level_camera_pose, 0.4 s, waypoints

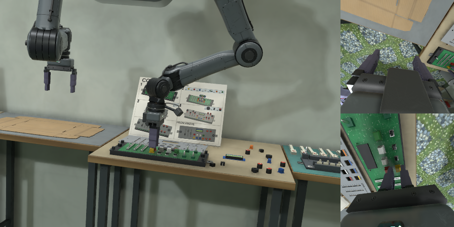R -35 344 1376, -1 100 0, -18 0 -98, 20. L -433 186 1532, 0 100 0, 100 0 -7, 94. Base. Camera 401, 1 16 99, 100 -8 0
R491586594499600500482500402020 L392546633500600500600500493094 B500500500

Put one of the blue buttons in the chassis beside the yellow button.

R527581599500600500525500403028
